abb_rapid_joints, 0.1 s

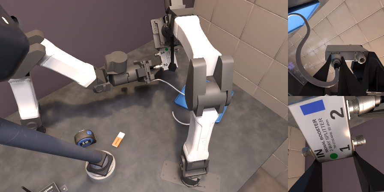R joints 26 11 83 43 88 -4, 466 -102 198, 60 33 -73, -50 87 -2, 59. L joints 55 11 131 -46 96 -46, 389 -87 153, 65 -76 -11, 57 39 73, 19. Camera -240 -221 783, 60 17 -78, 28 -96 0
T_ROB_R: MoveAbsJ [25.6,10.7,83.2,43.3,87.8,-3.9], vmax, fine, tool0;
T_ROB_R: g_MoveTo 59.4;
T_ROB_L: MoveAbsJ [55.1,11.1,130.5,-45.6,95.5,-46.3], vmax, fine, tool0;
T_ROB_L: g_MoveTo 18.8;

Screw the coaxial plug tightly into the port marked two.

T_ROB_R: MoveAbsJ [25.5,10.7,83.2,43.3,87.7,-3.8], vmax, fine, tool0;
T_ROB_R: g_MoveTo 49.4;
T_ROB_L: MoveAbsJ [57.6,15.6,133.0,-56.1,100.4,-67.0], vmax, fine, tool0;
T_ROB_L: g_MoveTo 8.8;
